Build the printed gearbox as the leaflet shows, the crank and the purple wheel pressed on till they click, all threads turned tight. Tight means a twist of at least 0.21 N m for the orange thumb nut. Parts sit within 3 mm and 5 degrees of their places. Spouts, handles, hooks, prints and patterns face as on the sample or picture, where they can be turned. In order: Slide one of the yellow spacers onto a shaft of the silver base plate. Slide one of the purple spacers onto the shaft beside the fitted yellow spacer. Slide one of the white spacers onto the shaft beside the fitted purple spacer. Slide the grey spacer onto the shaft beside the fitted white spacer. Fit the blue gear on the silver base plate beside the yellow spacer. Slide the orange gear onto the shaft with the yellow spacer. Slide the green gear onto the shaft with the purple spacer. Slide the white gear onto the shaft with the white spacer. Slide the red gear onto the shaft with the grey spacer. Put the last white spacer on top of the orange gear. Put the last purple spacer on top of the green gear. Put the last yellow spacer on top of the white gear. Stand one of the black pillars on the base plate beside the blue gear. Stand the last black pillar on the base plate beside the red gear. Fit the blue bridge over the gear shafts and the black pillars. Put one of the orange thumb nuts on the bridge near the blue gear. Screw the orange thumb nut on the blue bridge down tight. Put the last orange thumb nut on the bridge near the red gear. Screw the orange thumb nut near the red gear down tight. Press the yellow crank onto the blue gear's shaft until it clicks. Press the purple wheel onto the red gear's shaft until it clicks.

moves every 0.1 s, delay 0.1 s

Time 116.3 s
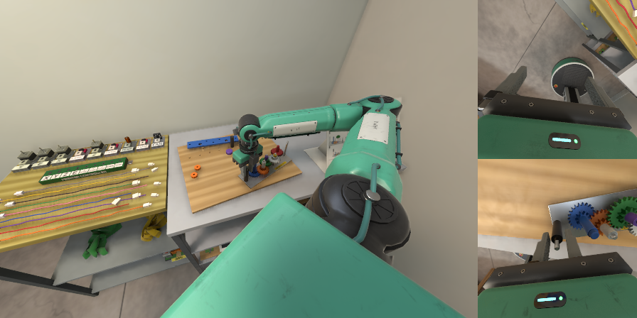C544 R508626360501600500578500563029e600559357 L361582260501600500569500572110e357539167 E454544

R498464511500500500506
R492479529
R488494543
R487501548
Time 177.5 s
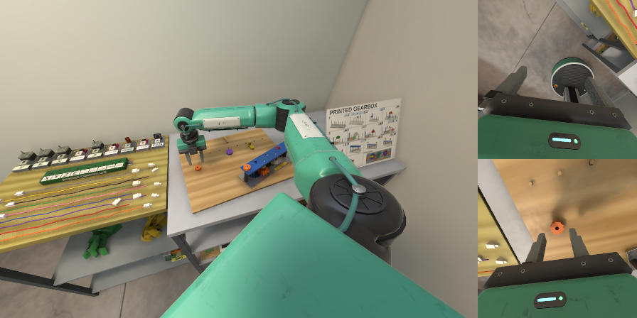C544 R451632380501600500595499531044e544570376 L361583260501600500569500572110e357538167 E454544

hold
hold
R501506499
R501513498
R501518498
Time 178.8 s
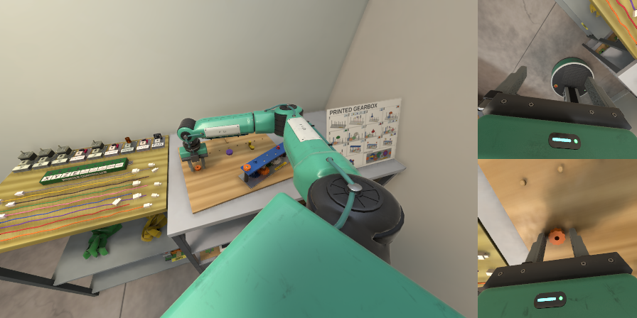C544 R451643379501600500595499531044e543575376 L361583260501600500569500572110e357538167 E454544

R501499499500500500467
hold
hold
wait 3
R502488500
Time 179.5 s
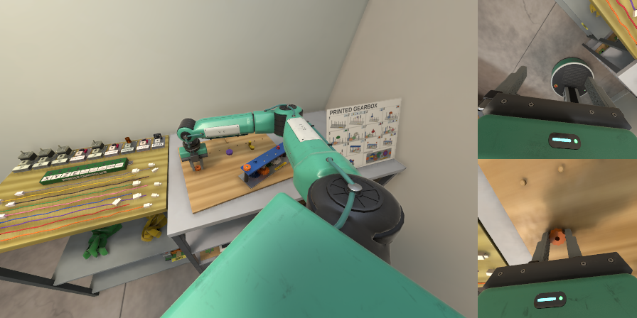C544 R451643379501600500595499531029e543575376 L361583260501600500569500572110e357538167 E454544

R506478500500498500500
R522476503500494500500
R539480506500489500500
R549483508500486500500
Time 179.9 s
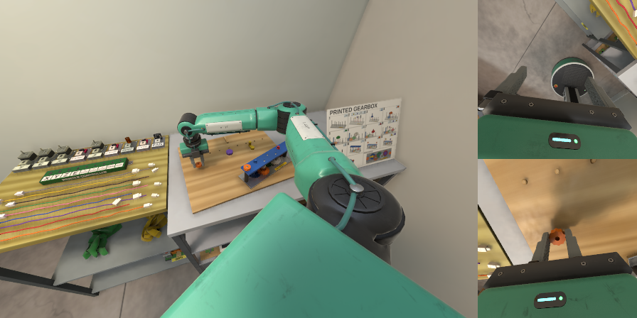C544 R455636380501600500594499535029e548572376 L361583260501600500569499572110e358538167 E454544

R552485508500484500500
R552486509500484500500
R552487509500484500500
R552487509500484500500e544487485
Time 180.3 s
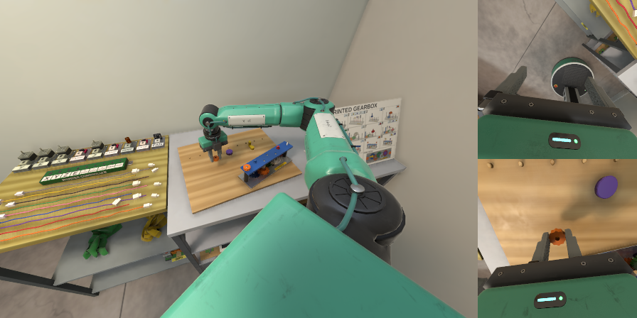C544 R476630384500600500584500554029e568568373 L361583260501600500569499572110e357538167 E454544

R552486508500485500500
R552486508500485500500
R552487508500484499500
R552487509500484499500
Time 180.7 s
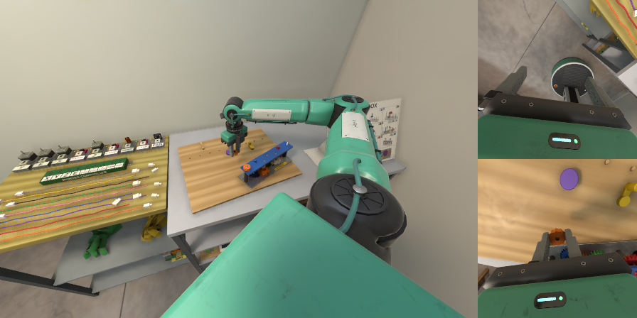C544 R498624388500600500569500572029e588563365 L361583260501600500569499572110e357538167 E454544

R552486509500484500500
R552486508500484500500
R552486508500484500500
R551487508500485499500
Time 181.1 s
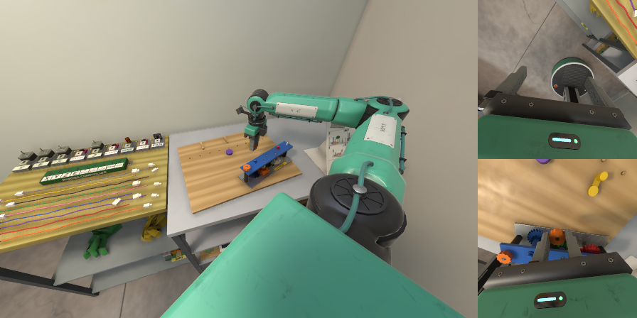C544 R520619392500600500551500586029e605559353 L361583260501600500569500572110e357538167 E454544

R551487509500485499500
R551486509500484500500
R551486508500484500500
R549487507501485500500e519500476
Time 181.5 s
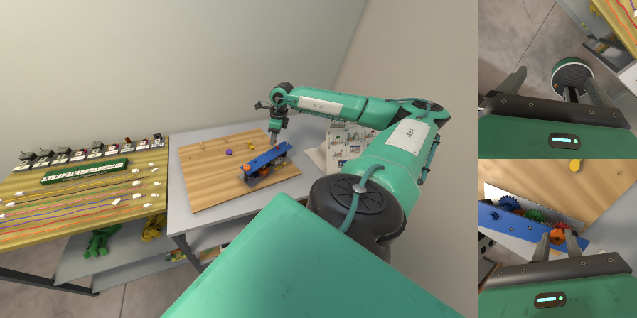C544 R544613396500600499527501596029e619556338 L361583260501600500569500572110e357538167 E454544

R542490506501487500500
R528499504500491500500
R514506502
R505506500500499499500
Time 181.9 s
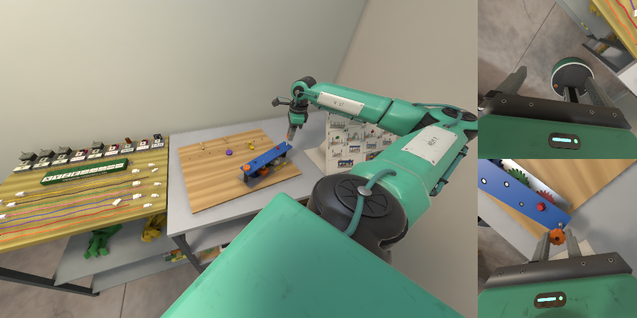C544 R559611399500600500512500599029e623556332 L361583260501600500569500572110e356539167 E454544

R501501499
hold
hold
hold
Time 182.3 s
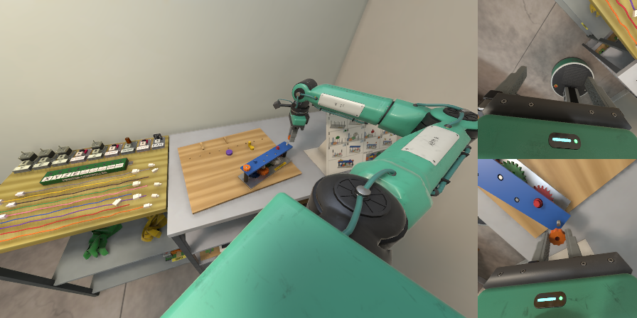C544 R560612399501600500511500599029e624556331 L361583260501600500569500572110e357539167 E454544

hold
R499499499
R498499498
hold
hold
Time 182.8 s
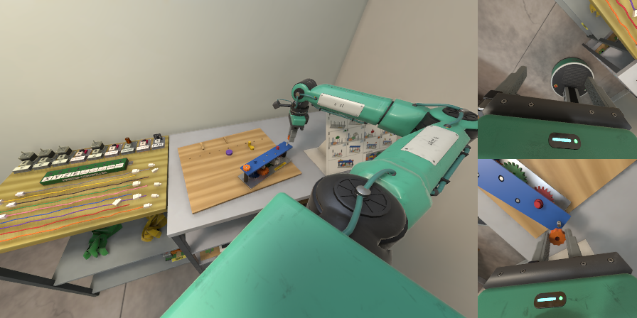C544 R560612399501600500511500599029e624556332 L361583260501600500569500572110e357539167 E454544

hold
R498500501
R495503503
R495506503
R496507501
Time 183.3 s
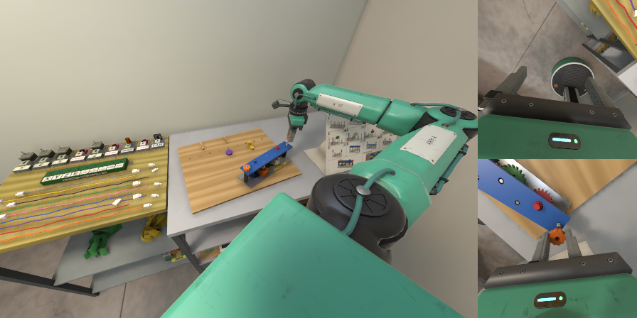C544 R558613400501600499511500599029e623556333 L361583260501600500569500572110e357539167 E454544

R498506500
R500505499
R500506498
R500506498
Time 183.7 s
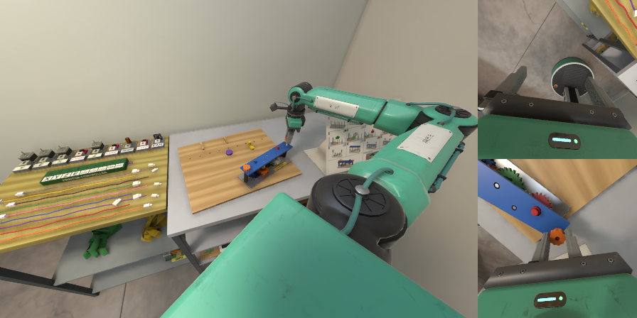C544 R558616401501600500511500599029e622556334 L361583260501600500569500572110e357538167 E454544

R500506499
R500508499
R500509499
R500509499
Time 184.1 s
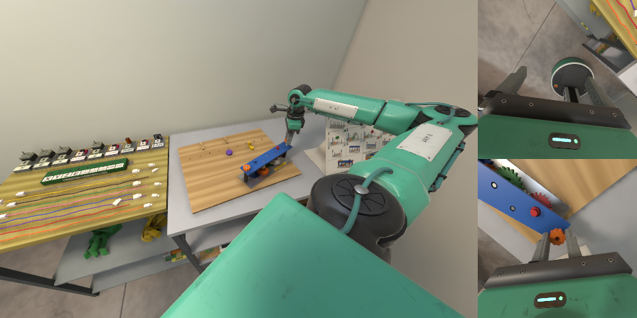C544 R558618401501600500511499599029e622556335 L361583260501600500569499572110e357539168 E454544

hold
hold
hold
hold
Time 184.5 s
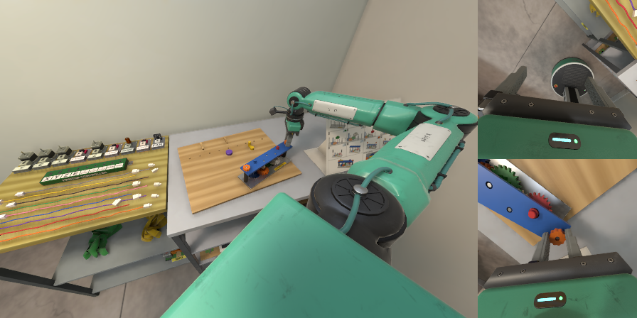C544 R558620401501600500511500599029e622556334 L361583260501600500569500572110e357538167 E454544

R500499498500521500500
R500499499500544500500
R500499499500554500500e499503502
R500499499501554500500
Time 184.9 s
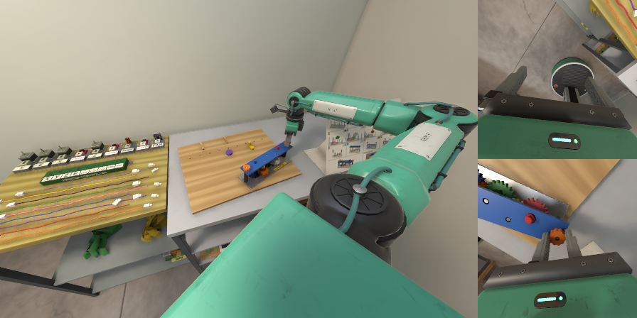C544 R558620401501600499540500592029e622555334 L361583260501600500569500572110e357538167 E454544

R500499499501554500500
R500499499500554500500
R500499499501554500500
R500499499501554500500e500503501
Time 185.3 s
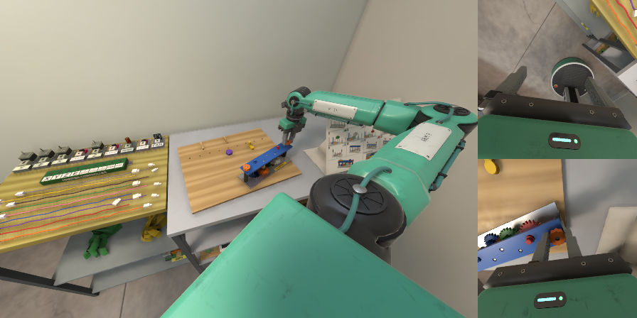C544 R558620401501600499593499536029e622555334 L361583260501600500569500572110e357538167 E454544

R500499499500554500500
R500499499500554500500
R500499499500554500500
R500499499500554500500
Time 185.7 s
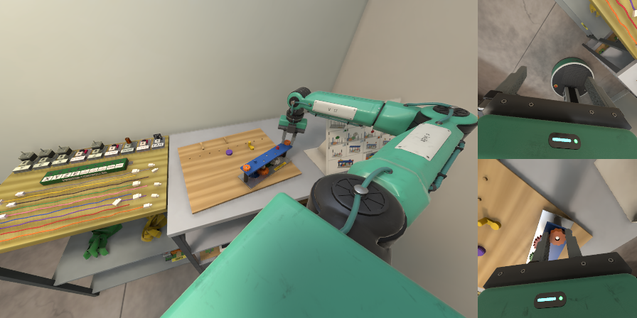C544 R558621401501600500591499459029e622556334 L361583260501600500569500572110e357539167 E454544

R500499498500554500500e499503502
R501499498500554500500
R500499498500554500500
R500499498500554500500
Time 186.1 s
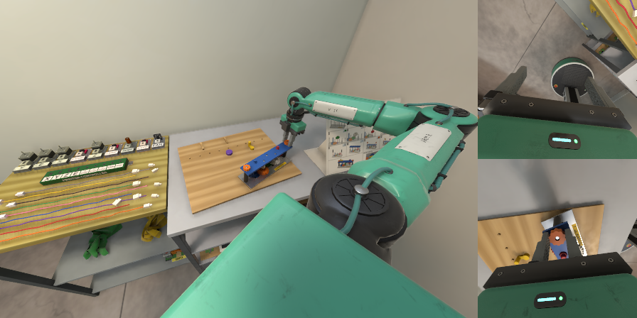C544 R558621401501600500525500403029e622556334 L361583260501600500569500572110e357538167 E454544

R500499498500554500500e499503502
R500499498500550500500
R500499498500532500500
hold
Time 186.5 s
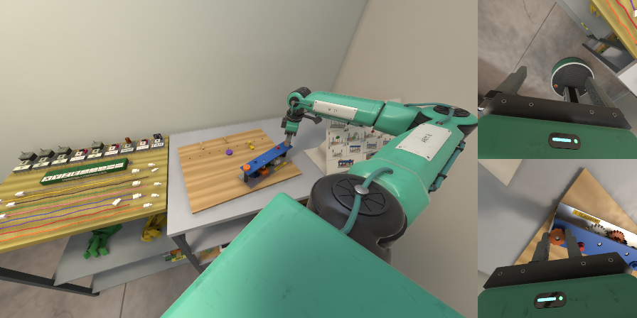C544 R558620401501600500460500408029e622556334 L361583260501600500569500572110e357538167 E454544

R500499498500502500500
hold
R500499498500500500510
hold
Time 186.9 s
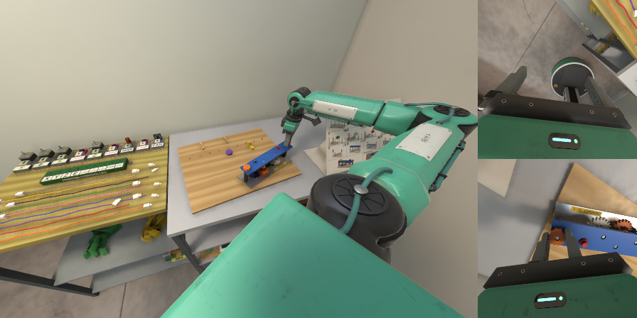C544 R558620400501600500450500413035e622556334 L361583260501600500569500572110e357538167 E454544

hold
hold
R500498499500496500500
R500498499500477500500
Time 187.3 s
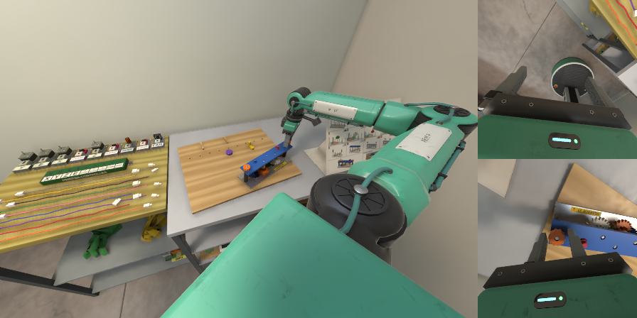C544 R558620400501600500451500413039e622556334 L361583260501600500569500572110e357538167 E454544

R500499499500456500500
R500499499500445500500
R500499499500443500500e499502502
R500498499500443500500
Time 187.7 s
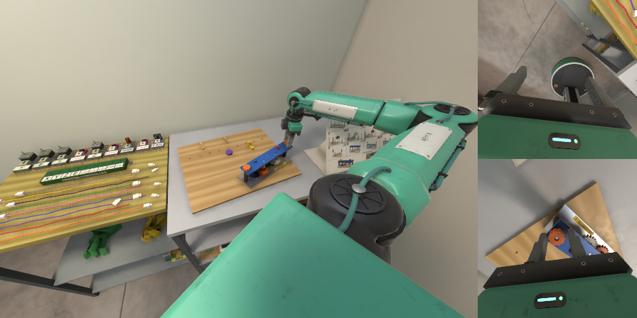C544 R558620400501600499512499401039e622555334 L361583260501600500569500572110e357538167 E454544

R500498499501443500500
R500499499501443500500
R500499499500443500500e500503501
R500499499500443500500
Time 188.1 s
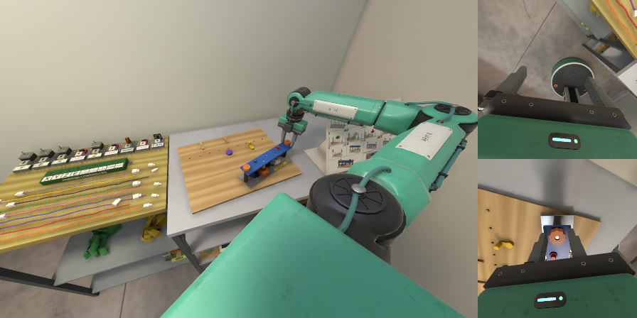C544 R558620401501600500581499442039e622555334 L361583260501600500569500572110e357538167 E454544

R500499499500443500500
R501499498500443500500
R500499499500443500500
R500498499500443500500e500503501
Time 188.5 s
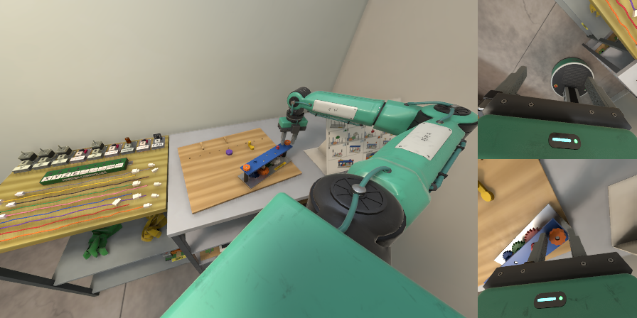C544 R558620400501600500598499521039e622555334 L361583260501600500569500572110e357538167 E454544

R500499499500443500500
R500499499500443500500
R500499498500443500500
R500498498500442500500e500503501
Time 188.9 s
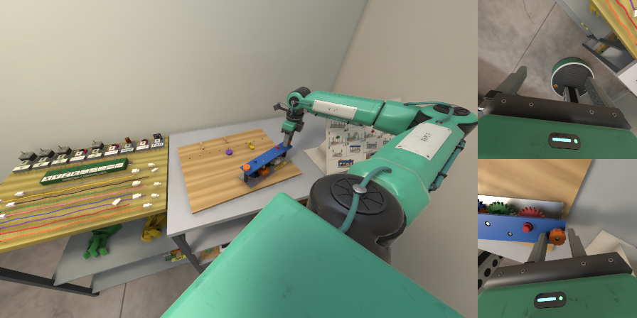C544 R558620401501600500550500587039e622555334 L361583260501600500569500572110e357538167 E454544

R501498499500443500500
R500499499500443501500
R500499499500443501500
R500499499500443500500
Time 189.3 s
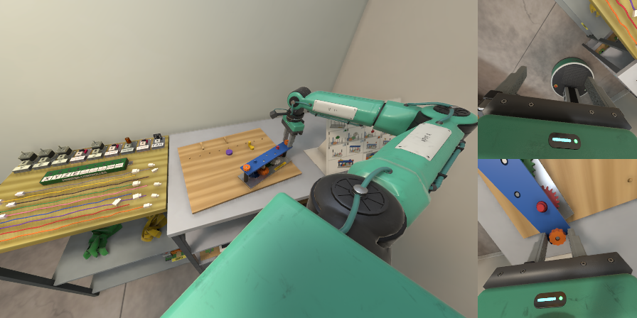C544 R558620400500600500469501595039e622556334 L361583260501600500569500572110e357538167 E454544

R500499499500443500500e499502502
R500499499500443500500
R500498499500443500500
R501499498500443500500
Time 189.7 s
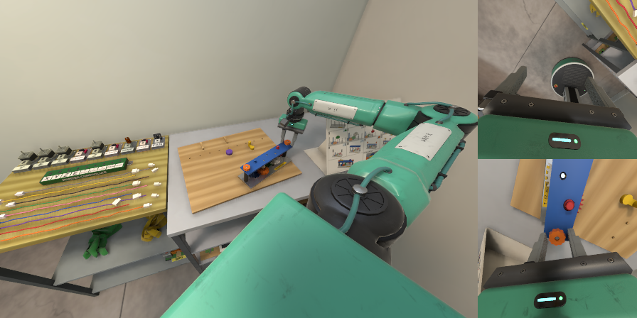C544 R558620401501600499409501540039e622556334 L361583260501600500569500572110e357538167 E454544

R500499499501443500500e499503502
R500499499501443500500
R500498499500446500461
R501499498500466500500
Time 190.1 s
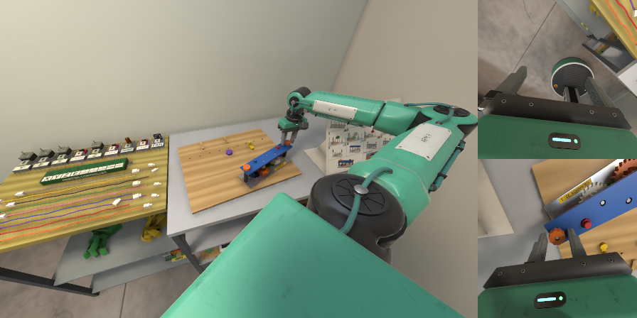C544 R558620401501600500408501460037e622556334 L361583260501600500569500572110e357538167 E454544

R500499498500487500500
hold
R500499498500504500500
R500499498500524500500
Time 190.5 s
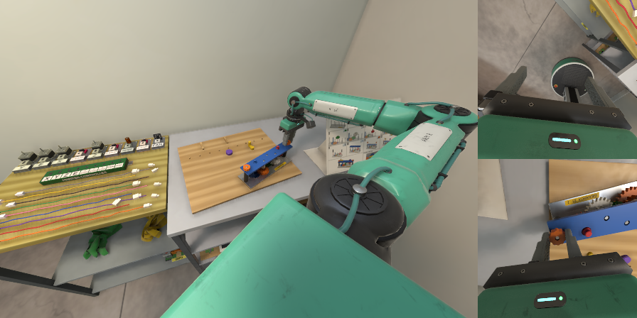C544 R558620401501600500418500443029e622555334 L361583260501600500569500572110e357538167 E454544

R500499498500545500500e499502502
R500499498500555500500
R500499498500557500500
R500499498500557500500
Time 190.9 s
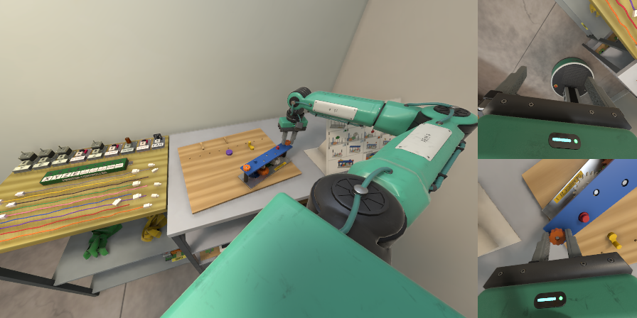C544 R558620401501600500400501502029e622556334 L361583260501600500569500572110e357538167 E454544

R500499498500557500500e499503502
R500499498500557500500
R500499498500557500500
R500499498500557500500
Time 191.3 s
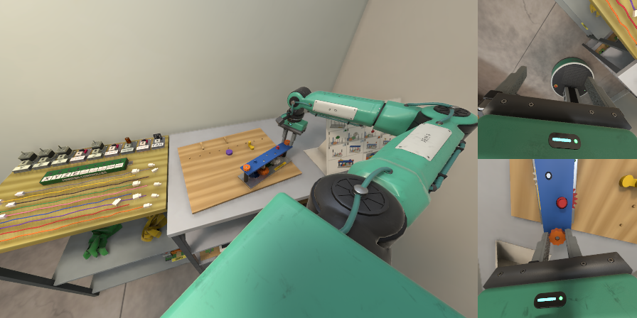C544 R558620401501600500442501582029e622556334 L361583260501600500569500572110e357538167 E454544

R500499498500557500500e499502502
R500499498500558500500
R500499498500558501500
R500499498500557501500
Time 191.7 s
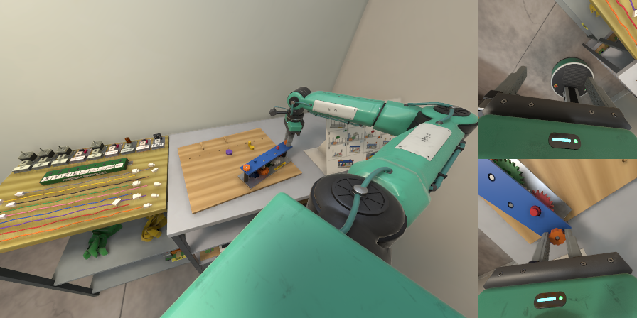C544 R558620401501600500512500599029e622556334 L361583260501600500569500572110e357538167 E454544

R500499498500557500500e499502502
R500499498500557500500
R500499499500557500500
R500499498500557500500
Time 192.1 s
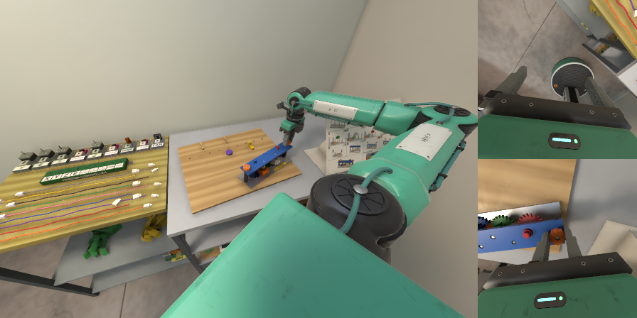C544 R558620401501600500582499558029e622556334 L361583260501600500569500572110e357538167 E454544

R500499498500558500500e500503501
R500499498500557500500
R500499499500557500500
R500499499500557500500
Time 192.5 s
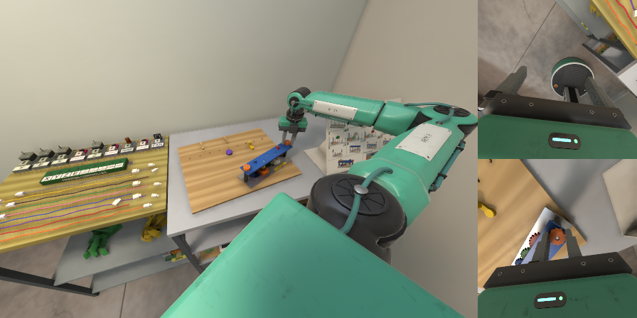C544 R558620401501600500598499478029e622556334 L361583260501600500569500572110e357538167 E454544

R500499498500558500500
R500499498500557500500e499503502
R500499498500557500500
R500499498500557500500
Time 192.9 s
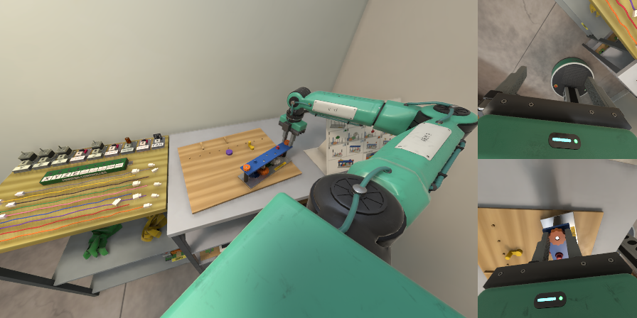C544 R558620401501600500549499413029e622555334 L361583260501600500569500572110e357538167 E454544

R500499498500557500500
R500499498500557500500e500503501
R500499498500554500500
R500499498500534500500
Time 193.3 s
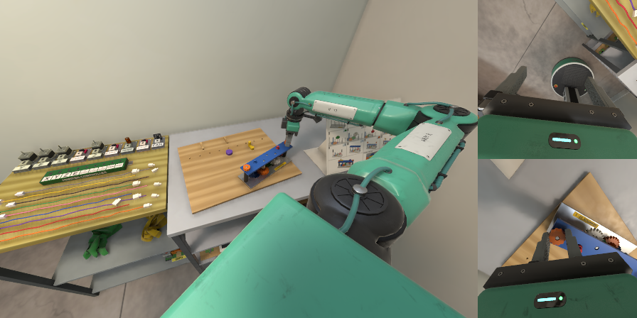C544 R558620401501600499469500405029e622556334 L361583260501600500569500572110e357538167 E454544

R500499498500513500500
hold
hold
R500499498500499500510
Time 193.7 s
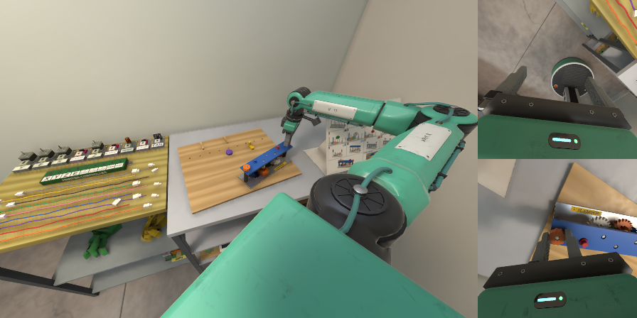C544 R558620401501600499450500414029e622556334 L361583260501600500569500572110e357538167 E454544

hold
hold
hold
R500499499500496500500
R500499499500477500500
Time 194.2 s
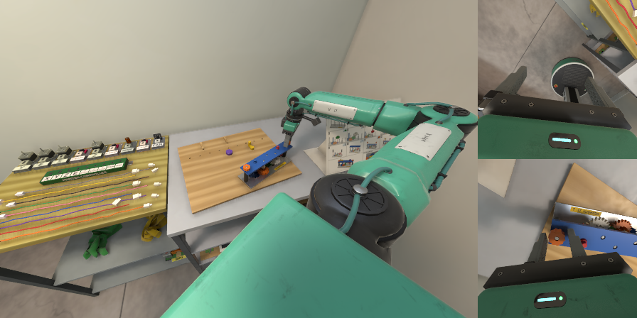C544 R558621400501600499450500413039e622556334 L361583260501600500569500572110e357538167 E454544

R500499499501456500500
R500499499501445500500
R500498499500443500500e499502502
R500498499500443500500
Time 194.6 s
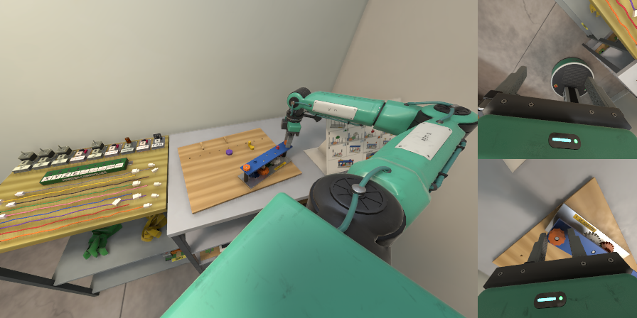C544 R558621400501600500501500400039e622555334 L361583260501600500569500572110e357538167 E454544

R500498499500443500500
R501499499500443500500
R500499499500443500500e499502502
R500499499501443500500
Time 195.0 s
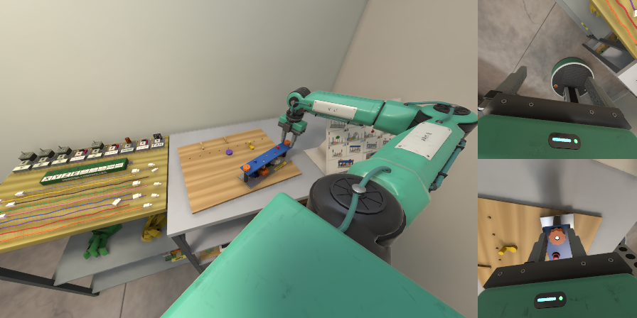C544 R558621401501600500581499442039e622555334 L361583260501600500569500572110e357538167 E454544

R500499499501443500500
R501499498500443500500e500500500
R500498498500443500500
R500498499500443500500
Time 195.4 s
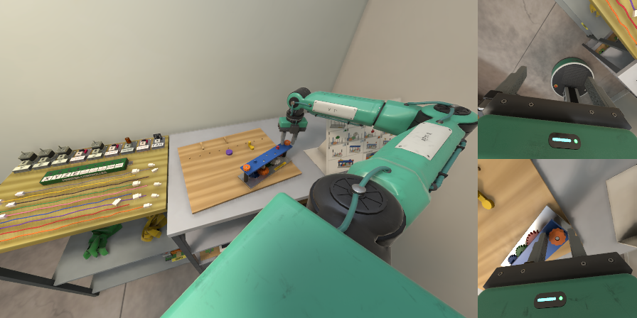C544 R558621401501600500599499511039e622555334 L361583260501600500569500572110e357538167 E454544

R500499499500443500500e499501502
R500499499500443500500
R500499499500443500500
R500499499500442500500e500502501
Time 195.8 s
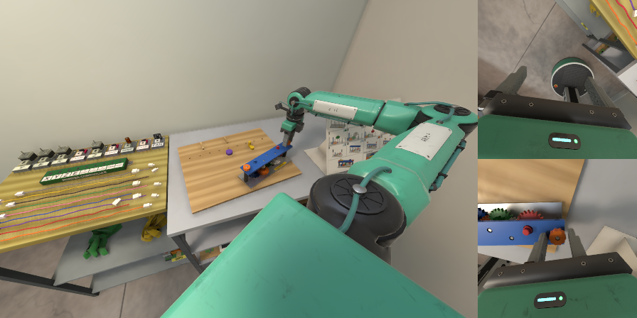C544 R558620401501600500559500581039e622555334 L361583260501600500569500572110e357538167 E454544

R500499499500443500500
R500499499500443500500
R500499498500443500500
R500498498500443500500e499503502
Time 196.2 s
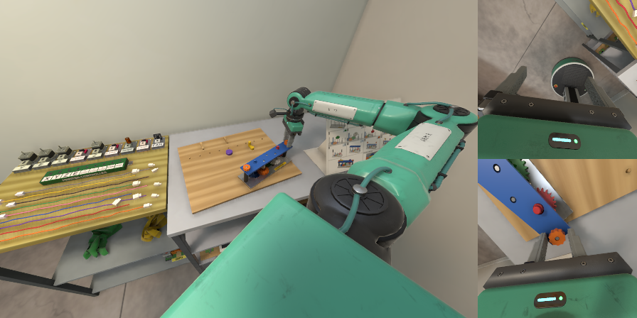C544 R558621401501600500479500598039e622555334 L361583260501600500569500572110e357538167 E454544

R500498499500443500500
R500499499500443500500
R501499499500443500500
R501499498500442500500
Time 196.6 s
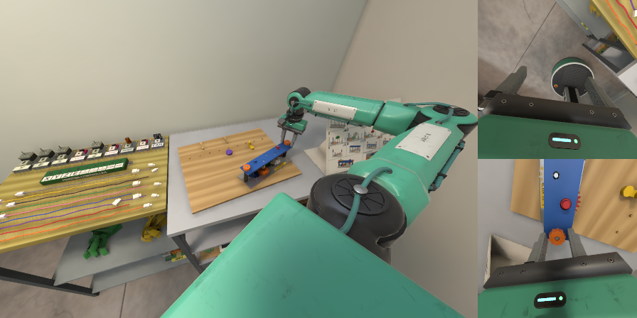C544 R558621401501600500413501550039e622556334 L361583260501600500569500572110e357538167 E454544

R500499499500443500500e499502502
R500499499500443500500
R500498499500447500500
R500499498500466500500
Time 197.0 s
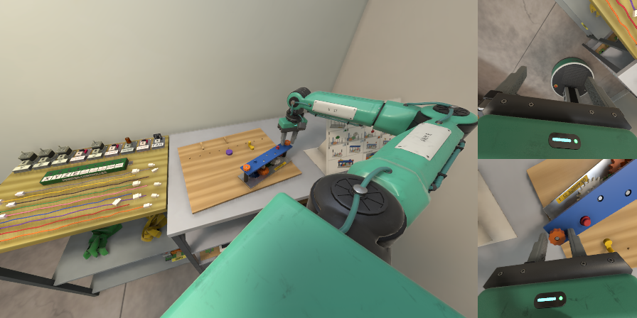C544 R558621401501600500405501469039e622556334 L361583260501600500569500572110e357538167 E454544

R500499499500487500500
hold
R500499499500500500461
hold
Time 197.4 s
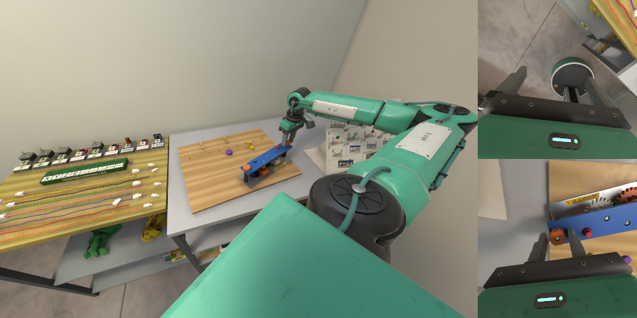C544 R558621401501600499419500442039e622555334 L361583260501600500569500572110e357538167 E454544

hold
hold
R500498498501504500500
R500498498500524500500e500504501
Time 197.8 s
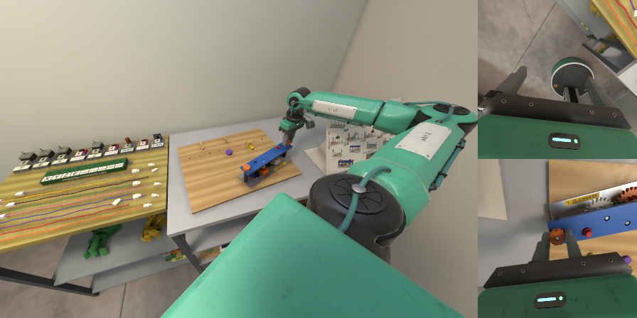C544 R558621401501600499419500442029e622555334 L361583260501600500569500572110e357538167 E454544

R500499498500544500500
R500499498500555500500
R500499498500557500500
R500499498500557500500e499502502
